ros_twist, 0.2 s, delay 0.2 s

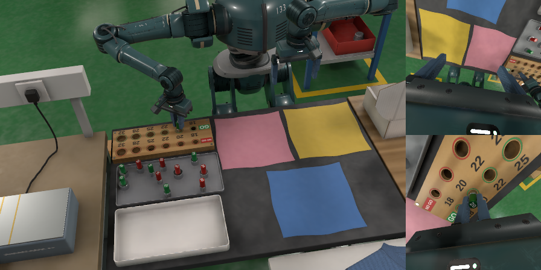R 270 -340 56, -1 0 -100, -63 -77 1, 16. L 416 23 314, 0 0 -100, 0 -100 0, 110. Base. Camera 1358 -334 1097, -70 5 -72, 15 99 -7

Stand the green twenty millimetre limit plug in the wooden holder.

right_twist: {linear: {x: 0.000, y: 0.001, z: -0.013}, angular: {x: 0.00, y: 0.00, z: 0.00}}
right_gripper: {position: 0.010}
left_twist: {linear: {x: 0.000, y: 0.000, z: 0.000}, angular: {x: 0.00, y: 0.00, z: 0.00}}
left_gripper: {position: 0.110}
cmd_vel: {linear: {x: 0.000, y: 0.000}, angular: {z: 0.00}}
